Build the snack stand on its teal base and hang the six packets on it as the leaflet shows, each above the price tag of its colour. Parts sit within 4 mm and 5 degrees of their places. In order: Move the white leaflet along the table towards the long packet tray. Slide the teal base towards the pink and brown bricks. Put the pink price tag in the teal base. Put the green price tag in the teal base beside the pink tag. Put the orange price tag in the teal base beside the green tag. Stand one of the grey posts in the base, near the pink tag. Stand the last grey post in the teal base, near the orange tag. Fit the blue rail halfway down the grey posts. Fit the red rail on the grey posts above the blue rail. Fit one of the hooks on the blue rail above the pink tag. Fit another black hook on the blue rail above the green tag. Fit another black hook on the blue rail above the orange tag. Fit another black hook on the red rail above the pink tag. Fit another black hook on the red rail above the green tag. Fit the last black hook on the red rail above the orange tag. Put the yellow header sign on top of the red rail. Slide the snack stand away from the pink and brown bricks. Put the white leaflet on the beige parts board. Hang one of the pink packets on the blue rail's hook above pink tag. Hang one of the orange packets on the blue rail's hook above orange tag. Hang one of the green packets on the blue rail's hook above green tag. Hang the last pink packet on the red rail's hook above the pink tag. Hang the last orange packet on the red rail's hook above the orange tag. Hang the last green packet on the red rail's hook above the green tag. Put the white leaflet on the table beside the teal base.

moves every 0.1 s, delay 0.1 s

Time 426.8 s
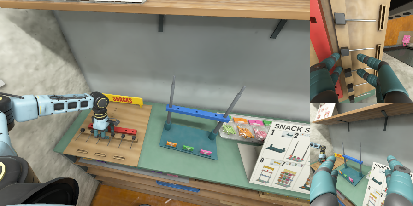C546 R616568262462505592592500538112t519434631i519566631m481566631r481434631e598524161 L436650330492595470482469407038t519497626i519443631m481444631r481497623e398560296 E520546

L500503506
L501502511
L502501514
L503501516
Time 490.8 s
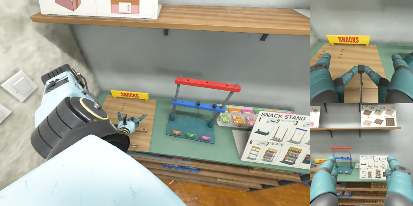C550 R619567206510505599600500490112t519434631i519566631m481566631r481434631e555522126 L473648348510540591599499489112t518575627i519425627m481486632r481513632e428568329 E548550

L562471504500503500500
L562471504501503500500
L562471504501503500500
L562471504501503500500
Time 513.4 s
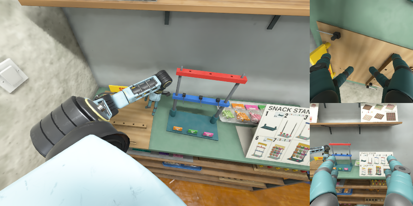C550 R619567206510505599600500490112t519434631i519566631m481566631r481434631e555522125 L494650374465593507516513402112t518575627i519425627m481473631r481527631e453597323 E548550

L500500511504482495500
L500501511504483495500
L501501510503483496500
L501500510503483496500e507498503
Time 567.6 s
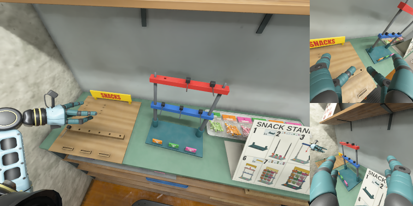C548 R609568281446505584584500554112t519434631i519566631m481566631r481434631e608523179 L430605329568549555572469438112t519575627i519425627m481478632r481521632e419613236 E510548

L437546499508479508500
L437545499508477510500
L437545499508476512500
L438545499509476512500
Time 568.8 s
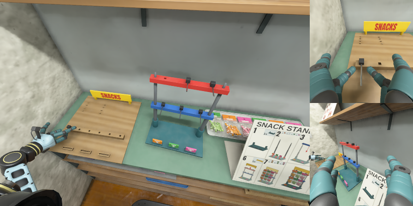C548 R609568281446505584584500554112t519434631i519566631m481566631r481434631e608523178 L381645333513541590599500486112t519575627i519425627m481479632r481521632e431617234 E510548

hold
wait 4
L500500500
L500500501
hold
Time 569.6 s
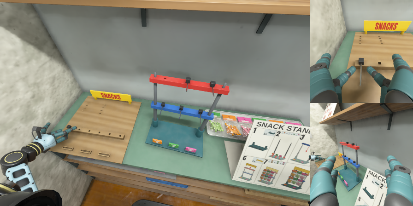C548 R609568281446505584584500554112t519434631i519566631m481566631r481434631e608523179 L381645334512541590599501486112t519575627i519425627m481479632r481521632e432617234 E510548

hold
hold
L501502505
L501504510501501499500
L501506514
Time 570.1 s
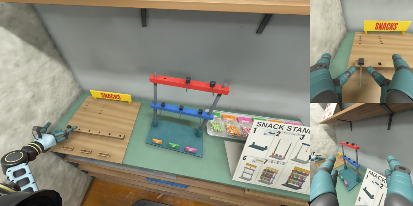C548 R609568281446505584584500554112t519434631i519566631m481566631r481434631e608523179 L381646334512541590599501486112t519575627i519425627m481479632r481521632e432617235 E510548

L501506515
L502506515
L502505513
L501503508
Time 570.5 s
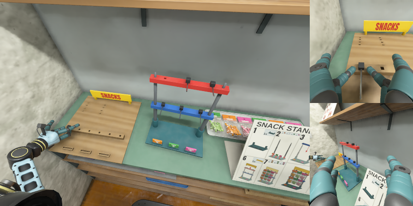C548 R609568281446505584584500554112t519434631i519566631m481566631r481434631e608523179 L382648340514540590599500485112t519575627i519425627m481479632r481521632e430617239 E510548

hold
hold
hold
Lm500508500r500493500
Lm500509500r500491500
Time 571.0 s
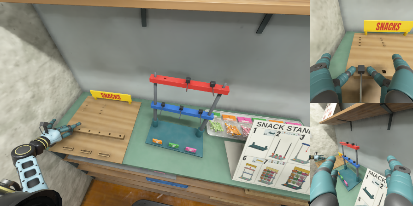C548 R609568281446505584584500554112t519434631i519566631m481566631r481434631e608523179 L382648342513541590599500485112t519575627i519425627m481479632r481521632e430617240 E510548

Lm500510500r500491500
hold
Lm500507499r500494499
Lm500509497r500490497
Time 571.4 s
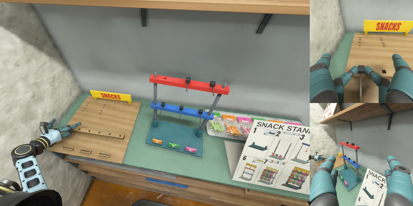C548 R609568281446505584584500554112t519434631i519566631m481566631r481434631e608523179 L382648342513541590599500485112t519575627i519425627m481485632r481515632e430617240 E510548

Lm500512496r500487496
Lm500514494r500485494
Lm500515494r500485494
Lr500485494
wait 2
L500494500
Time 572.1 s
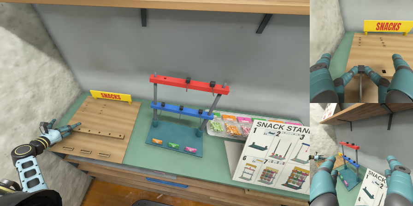C548 R609568281446505584584500554112t519434631i519566631m481566631r481434631e608523179 L382648342513541590599500485112t519575627i519425627m481486632r481513632e430617240 E510548

L500487500
L500482500
L500478499500501500500
L505469500499502501500
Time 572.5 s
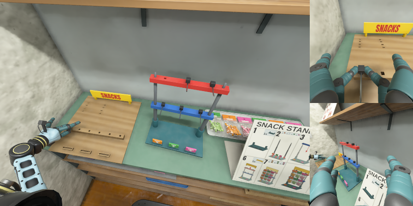C548 R609568281446505584584500554112t519434631i519566631m481566631r481434631e608523179 L382645342513541590599500485112t519575627i519425627m481486632r481513632e430617239 E510548

L514460500498503502500e500500495
L530456502495506503500
L546458503493508505500
L556461504491510506500
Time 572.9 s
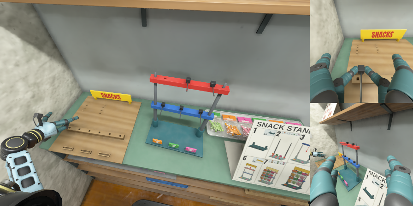C548 R609568281446505584584500554112t519434631i519566631m481566631r481434631e608523179 L387632342516544588598502482112t519575627i519425627m481486632r481513632e430617237 E510548

L560462505490511506500
L561462505489512506500
L561463505489512506500
L561463504491511507500
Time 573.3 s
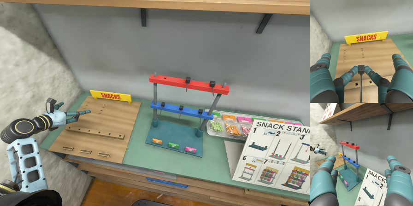C548 R609568281446505584584500554112t519434631i519566631m481566631r481434631e608523179 L408618344522556580595506469112t519575627i519425627m481486632r481513632e428617237 E510548

L561463503493510507500
L562463502495509507500
L562463501496508508500
L562463500498507508500
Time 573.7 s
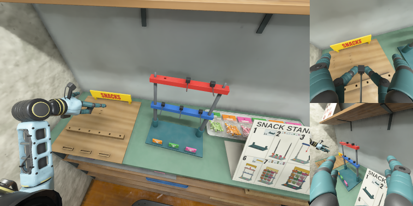C548 R609568281446505584584500554112t519434631i519566631m481566631r481434631e608523179 L431605345525566571590511458112t519575627i519425627m481486632r481513632e424615246 E510548

L561463499500505508500
L561463497503504507500
L561463496504503506500
L561463495505502503500
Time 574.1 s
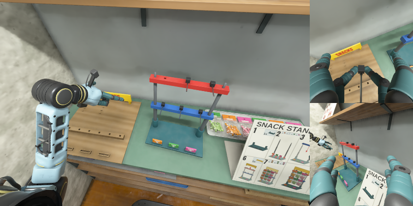C548 R609568281446505584584500554112t519434631i519566631m481566631r481434631e608523178 L453592345522569569586520453112t519575627i519425627m481486632r481513632e423613261 E510548

L561462494506500500500
L560462491507497495500
L559461489508495491500
L558461487509493486500
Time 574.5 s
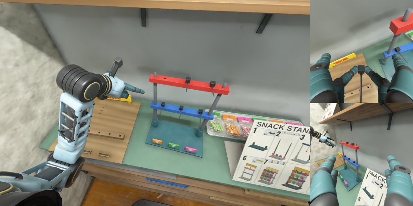C548 R609568281446505584584500554112t519434631i519566631m481566631r481434631e607523178 L475578343520564574586525455112t519575627i519425627m481486632r481513632e433608278 E510548

L557461486511492482500
L556462485511491480500
L553465488511491480500
L545475500508493484500
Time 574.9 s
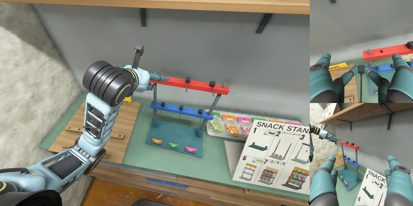C548 R609568281446505584584500554112t519434631i519566631m481566631r481434631e607523178 L496564339522550583594513467112t519575627i519425627m481486632r481513632e449604285 E510548

L534486513506495489500e520492504
L522497522e508495503
L512502523502499497500e502497503
L505504516
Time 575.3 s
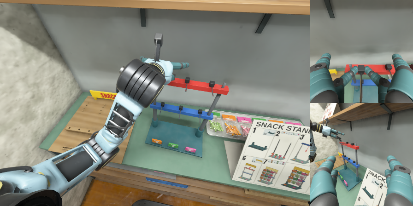C548 R608568281446505584584500554112t519434631i519566631m481566631r481434631e607523178 L511557342522540589597500476112t519575627i519425627m481486632r481513632e459601288 E510548

hold
hold
L498500499500501500500
hold
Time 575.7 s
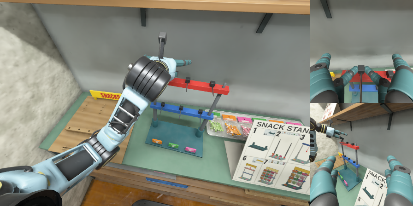C548 R609568281446505584584500554112t519434631i519566631m481566631r481434631e607523178 L513558346523539589597499476112t519575627i519425627m481486632r481513632e459600288 E510548

hold
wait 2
L498499499
L498499498
hold
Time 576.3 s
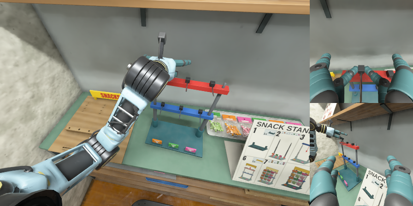C548 R609568281446505584584500554112t519434631i519566631m481566631r481434631e607523178 L512558347523539589597499475112t519575627i519425627m481486632r481513632e459600288 E510548

L498499498
L498499499
hold
hold
L499502500501499500500
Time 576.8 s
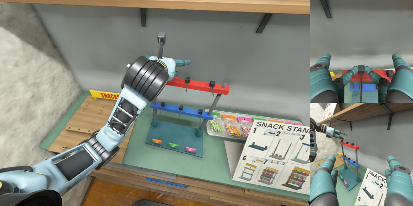C548 R609568281446505584584500554112t519434631i519566631m481566631r481434631e607523178 L512558346523539589597499475112t519575627i519425627m481486632r481513632e459600288 E510548

L500504500
hold
L499502500
L498502500
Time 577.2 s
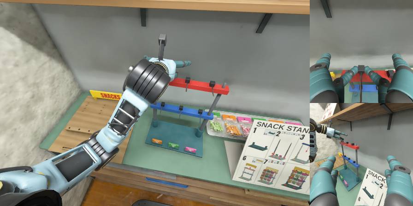C548 R609568281446505584584500554112t519434631i519566631m481566631r481434631e607523178 L512559347522539589597500476112t519575627i519425627m481486632r481513632e458601287 E510548

L498503499
L498503499
L499503499
L499502499
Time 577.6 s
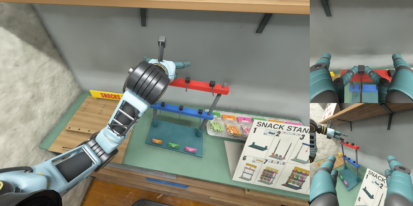C548 R609568281446505584584500554112t519434631i519566631m481566631r481434631e607523178 L512560347522539589597500476112t519575627i519425627m481486632r481513632e458602287 E510548

hold
hold
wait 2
L499505499
L499510499
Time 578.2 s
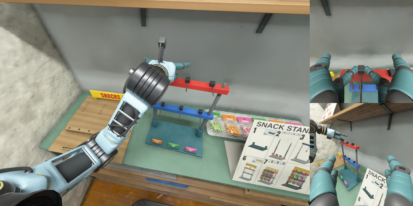C548 R609568281446505584584500554112t519434631i519566631m481566631r481434631e607523178 L512561347522539589597500476112t519575627i519425627m481486632r481513632e458602286 E510548

L498512499
L498509499
L498505499
L499502499
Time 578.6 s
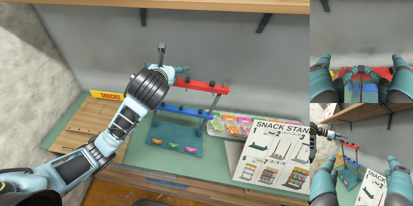C548 R609568281446505584584500554112t519434631i519566631m481566631r481434631e607523178 L512564347522539589597500476112t519575627i519425627m481486632r481513632e456604284 E510548

hold
hold
hold
Lt500491504i500505502m500493500r500506500
Lt500485505m500491500r500509500
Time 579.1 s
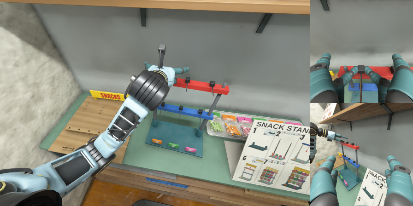C548 R609568281446505584584500554112t519434631i519566631m481566631r481434631e607523178 L513565347522539589597500476112t519575627i519425627m481486632r481513632e455604284 E510548

Lt500475507i500513505m500492499r500508499
Lt500477505i500517506m500493500r500508500
Lt500479502i500517505m500498499r500502499
Lt500484500i500514504m500500499
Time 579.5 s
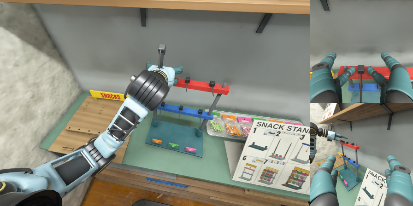C548 R609568281446505584584500554112t519434631i519566631m481566631r481434631e607523178 L513565347522539589597500476095t519550634i519438632m481478632r481522632e456604284 E510548

Lt500487498i500510502
Lt500490497i500509501m500501500r500499500
hold
Li500506500
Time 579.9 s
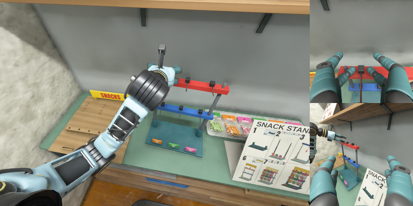C548 R609568281446505584584500554112t519434631i519566631m481566631r481434631e607523178 L513565347522539589597500476066t519533632i519451635m481478631r481521631e456604284 E510548

Li500505500
Li500505499
Li500505499
L498499498i500505499
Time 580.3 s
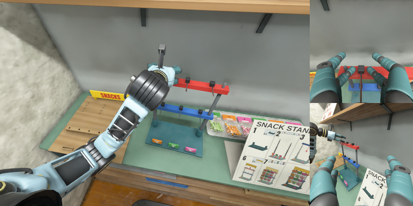C548 R609568281446505584584500554112t519434631i519566631m481566631r481434631e607523178 L513565347522539589597500476059t519532631i519457635m481479631r481521631e456604284 E510548

L496496492i500505499
L494493484i500505499
L492488473i500505499e502498501
L491486467i500505498
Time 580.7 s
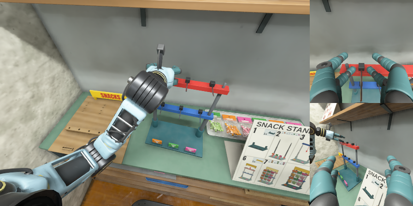C548 R609568281446505584584500554112t519434631i519566631m481566631r481434631e607523178 L511564343522539589597500476053t519532631i519462633m481479631r481521631e456605284 E510548

L491485466i500505498
L492487471i500505498
L494492481i500503499
hold
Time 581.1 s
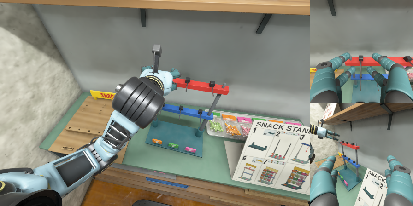C548 R609568281446505584584500554112t519434631i519566631m481566631r481434631e607523179 L509559332523538590597500476048t519532631i519468631m481479631r481521631e458604284 E510548

hold
hold
L488497508
L476494517500500501500
